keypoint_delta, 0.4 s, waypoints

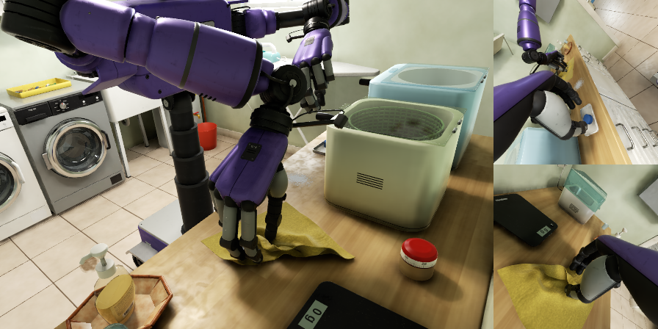R -5 488 560, 1 100 0, -60 1 -80, 47, tips 26 46 218, 41 118 219, 11 119 219, -17 70 116, -37 68 104. L 219 368 1126, 24 95 -20, 51 5 86, 56, tips 26 -41 218, 41 -122 220, 11 -123 219, -17 -70 116, -37 -68 105. Camera 515, -3 47 88, 100 7 0

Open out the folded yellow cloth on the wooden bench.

R500504500494499494509500512t500506500i500493500m500494500r500500500l501500500 L500500500498500496503500503t500500500i500500500m500500500r500500500l500500500
